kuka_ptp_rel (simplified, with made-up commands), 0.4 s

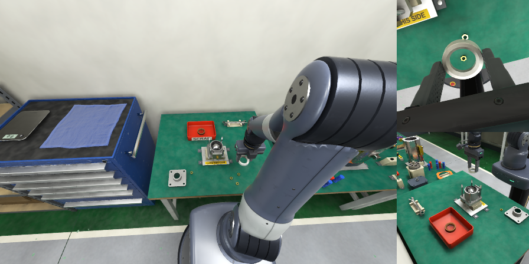R joints 16 19 118 -1 43 -15, 346 -82 153, 0 -1 -100, 0 -100 1, 51. Torso joints 532. Base. Head -3 50. Camera 17 149 753, 64 -3 -77, -5 -100 0

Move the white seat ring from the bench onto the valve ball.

PTP_REL {A1 -12.29, A2 3.25, A3 -9.92, A4 -0.03, A5 6.69, A6 12.30}
GRIP(47.4)
